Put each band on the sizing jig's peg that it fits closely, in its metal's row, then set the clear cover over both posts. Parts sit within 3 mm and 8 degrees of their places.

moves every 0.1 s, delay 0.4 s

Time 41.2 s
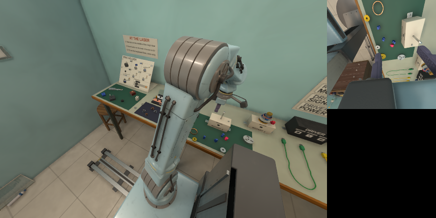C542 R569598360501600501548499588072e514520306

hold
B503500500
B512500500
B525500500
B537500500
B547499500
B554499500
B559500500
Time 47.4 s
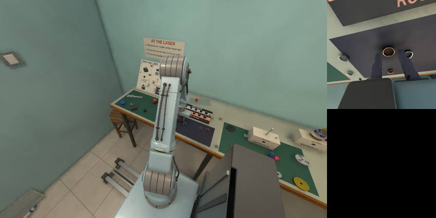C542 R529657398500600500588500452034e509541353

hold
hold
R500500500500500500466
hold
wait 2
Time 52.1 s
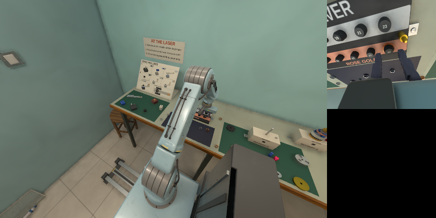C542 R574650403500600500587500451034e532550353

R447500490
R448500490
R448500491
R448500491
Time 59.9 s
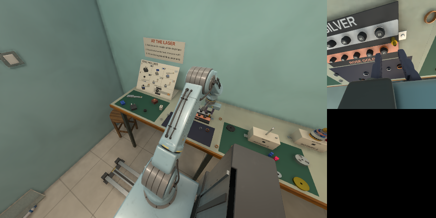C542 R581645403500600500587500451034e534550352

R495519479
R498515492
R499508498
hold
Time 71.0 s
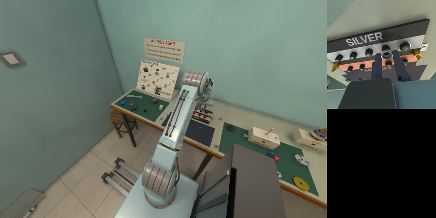C542 R575650420500600500588500452023e533559362

R499511500
R501508500
R500506500
hold
hold
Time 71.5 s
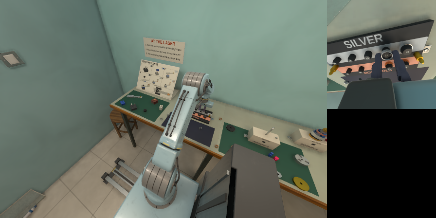C542 R574653420500600500588500452023e533561363

hold
R500500501500500500510
R500500501500500500505
R499499501
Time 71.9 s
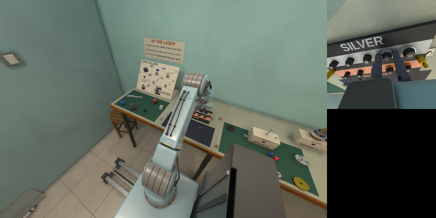C542 R574656420500600500588500452023e534562364

R499497500
R499492500
R501486499
R506482497
R514483493
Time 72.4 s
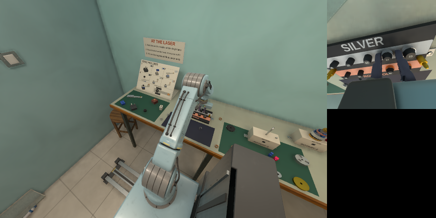C542 R574655420500600500588500452028e534562364

R528489485
R539494478
R545497475
R544500475
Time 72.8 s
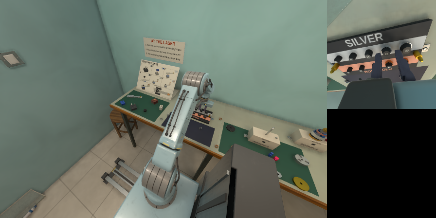C542 R575650419500600500588500452028e533559362

R543504476
R541506478
R530510484
R516514491
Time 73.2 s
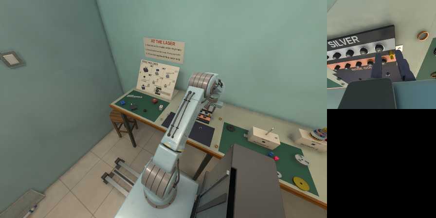C542 R590647411500600500588500452028e541559357

R506511497
R502506499
R500502500
hold
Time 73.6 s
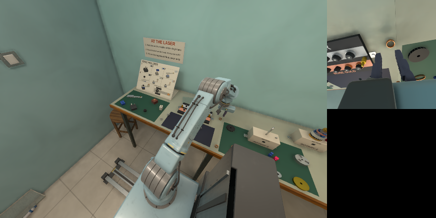C542 R607649402500600500588500452028e551564354

hold
hold
R500506501500501500503
R500512501
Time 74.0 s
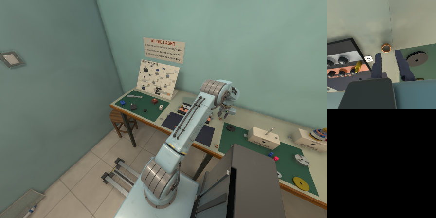C542 R608652401500600500588500452028e553566354

R500513501500500500500
R499510500
R500508500
R500505500
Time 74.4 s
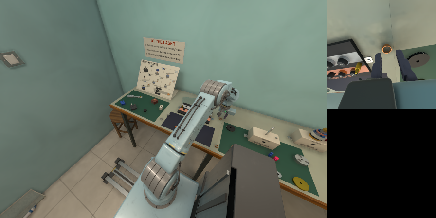C542 R608654401500600500587500451031e553566354

hold
hold
hold
R500500500500500500469
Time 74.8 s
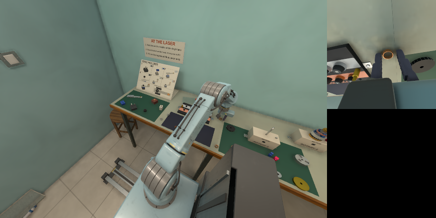C542 R608658402500600500587500451031e554569355

hold
hold
hold
hold
hold
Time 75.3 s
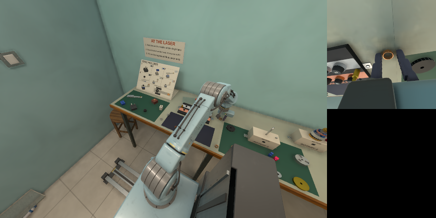C542 R608658402500600500587500451031e554569355

R500496500
R500489500
R496481501
R489475503
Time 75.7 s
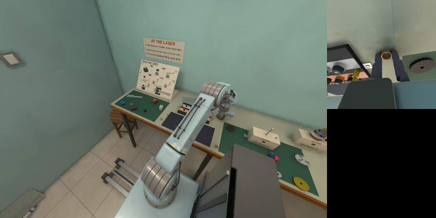C542 R608658402500600500587500451021e554569355

R477475506
R463483509
R454492511e474479501
R450497512
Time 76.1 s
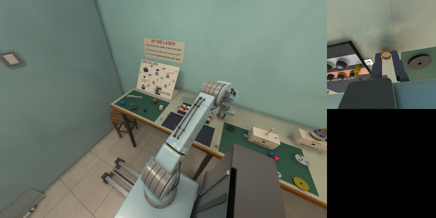C542 R608654402500600500587500451021e552566354

R450499512
R449500513
R451501512
R453501511
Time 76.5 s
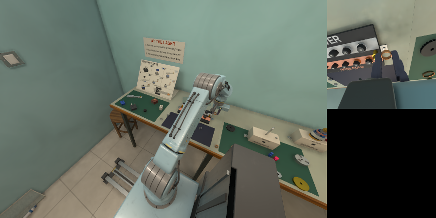C542 R594647405500600500587500451021e543557354

R459504510
R472507507
R486508503
R494506501
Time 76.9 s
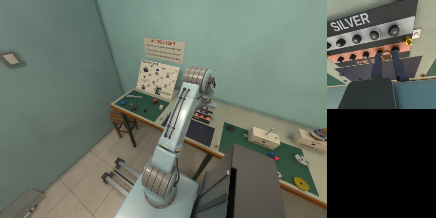C542 R572646410500600500587500451021e531551356

R499503500
hold
hold
R500505500
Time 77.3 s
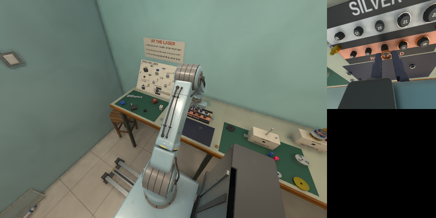C542 R559649413500600500587500451021e524550358

R500510500
R500512500
R501510500
R500508500
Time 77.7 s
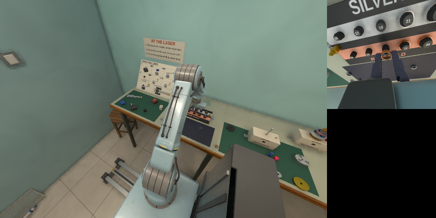C542 R559650413500600500587500451021e524550358

R500506500
R500503500
hold
hold
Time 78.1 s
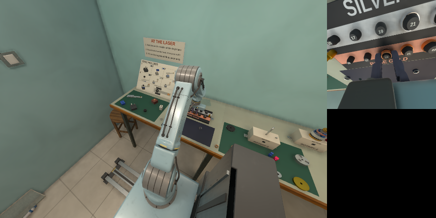C542 R559655414500600500587500451021e524552360

R500500500500500500510
R499500501500500500507
hold
R499497501
R500491500
